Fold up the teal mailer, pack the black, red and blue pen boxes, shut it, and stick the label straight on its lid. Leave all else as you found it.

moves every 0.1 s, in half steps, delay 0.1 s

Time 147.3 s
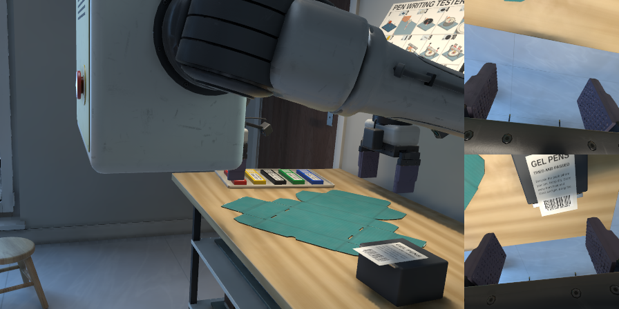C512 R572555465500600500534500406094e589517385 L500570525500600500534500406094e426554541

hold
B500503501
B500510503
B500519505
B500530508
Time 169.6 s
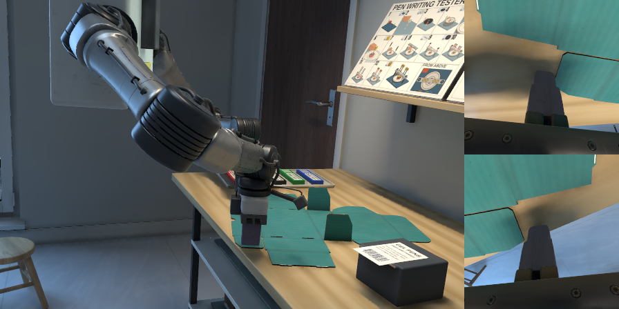C512 R514600494500600500502500400000e480528424 L511600594500600500502500400000e478558668

R499534519 L499534488
R500512521 L499512482
R502500516 L501500481
R502496508 L501496489
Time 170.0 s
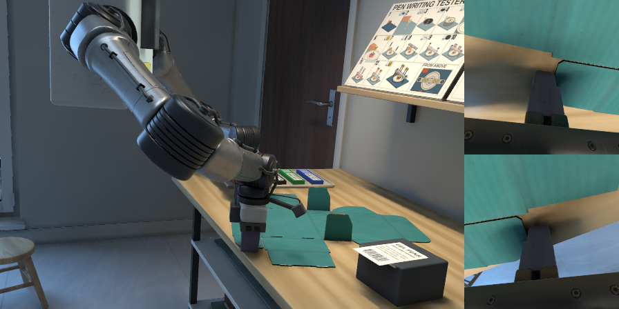C512 R514606497500600500503500400000e481532427 L511606591500600500503500400000e477560666

R499488504 L501488496
R498478507 L500478494
R499466513 L503466489
R500458516 L501458483
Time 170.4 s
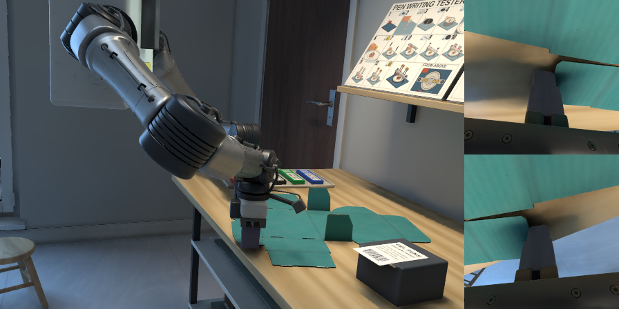C512 R514603498500600500503500400000e482532427 L511603591500600501503501400000e478560665

R501456525 L501456475
R499464525504500499500 L501464473496500499500
R500494508515500500500 L500494492484500500500
R500528485527500501500 L499528513471500500500
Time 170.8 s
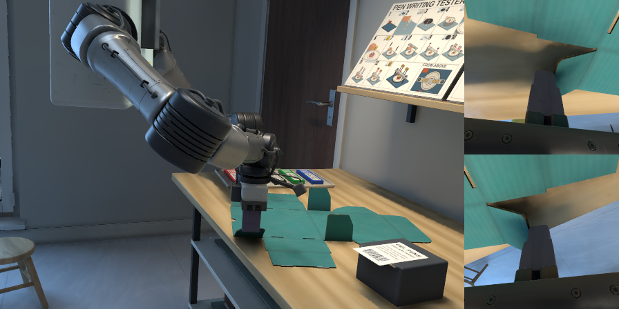C512 R514595501500600501503501400000e484530428 L512595587500600500503500400000e481560662

R497550476536500502500 L495552526465500500500
R497550480535500500500 L495550520466500499500
R499530498525500499500 L499530502475500499500
R502506514515500500500e497498497 L504504484485500498500
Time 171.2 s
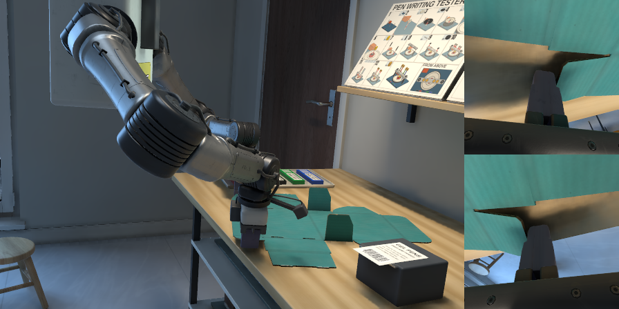C512 R514604497499597523503523403000e475530422 L511604591500597477503477403000e471559671

R503478524 L504478476
R503462524502500499500 L503462474
R497458534 L500458465
R497462542 L501462458
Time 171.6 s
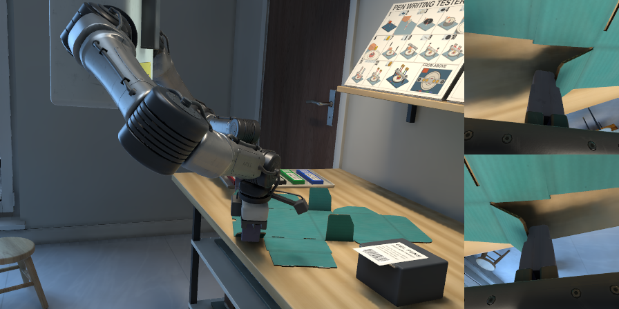C512 R514599501499596527503527404000e475529422 L511599587501596473503473404000e471559671

R498468546498500499500 L502470454502500499500
R499474550494500500500 L503474451506500500500e541508455
R498486552 L502486448
R498498552 L501498446
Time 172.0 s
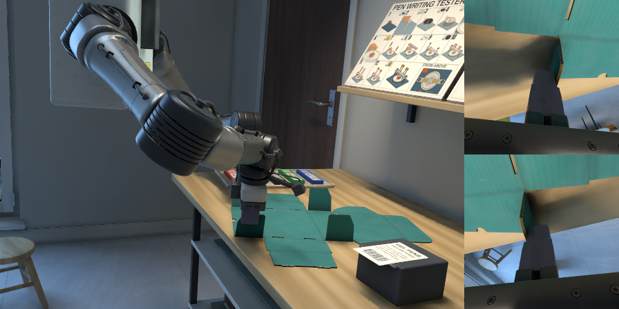C512 R514593511499597525503525403000e481530426 L512593577501597475503475403000e478561664

R498514552498500501500 L500514446502500499500
R498530552494500500500 L500530448506500500500
R498542546487500499500 L500542456513500501500
R497548534481500499500e535528557 L501548466519500501500
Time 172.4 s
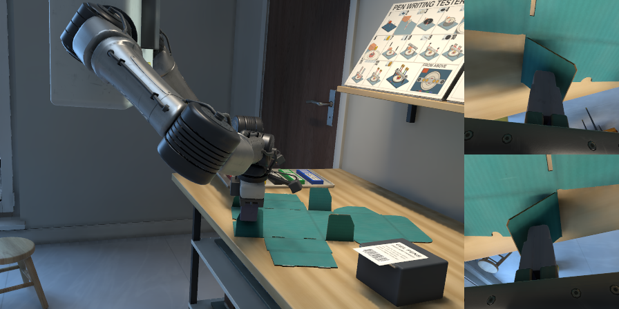C512 R514597522499598522503522402000e488535434 L512597566501598479503479402000e482565653

R497544519479500500500 L500542479521500500500
R499532511479500500500 L501532489519500501500
R499516504487500499500 L499516496513500501500
R500504500 L500504500
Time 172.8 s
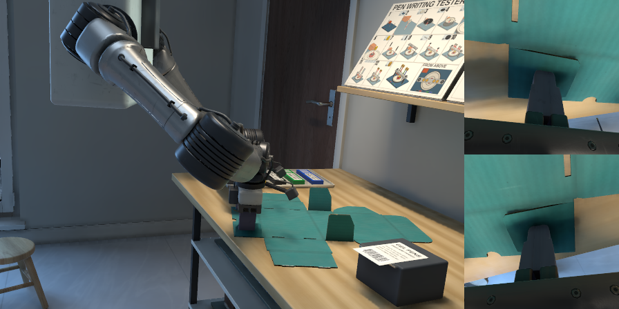C512 R513604525500600507503507400000e494540444 L512604563500600492503492400000e485567644

R500478494 L500478508
R501450481 L499450519
R503436458496500499500 L500436544502500499500
R505444434492500500500 L501444564506500500500e518458557
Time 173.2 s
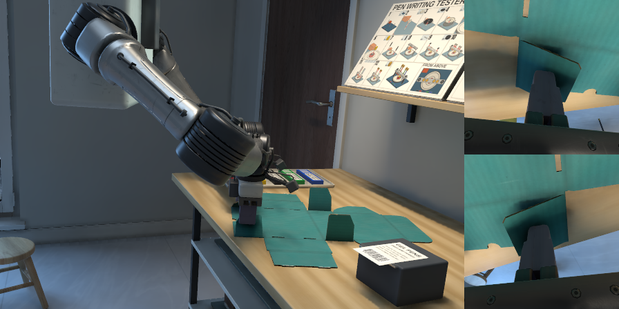C512 R514597523500600507503507400000e494538443 L512597565500600493504493400000e487566644

R514466415492500500500 L510466587510500499500e516442579
R527486403492500500500 L522486602511500501500e501444585
R545500400 L535500604
R555508406 L548508597
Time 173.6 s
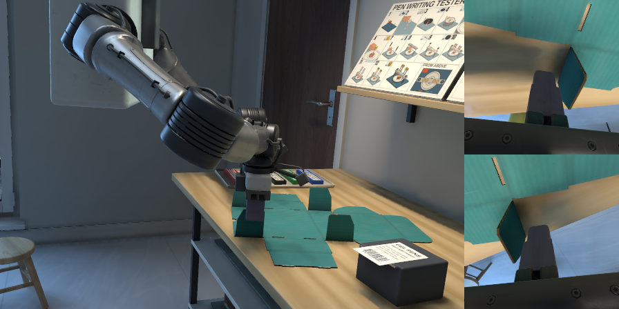C512 R517591505500600501503501400000e489529432 L515591584500600500503500400000e489557658

R565510411 L559510592
R569512414e486476479 L565512590
R572512416 L565512590
R569516419 L563516586
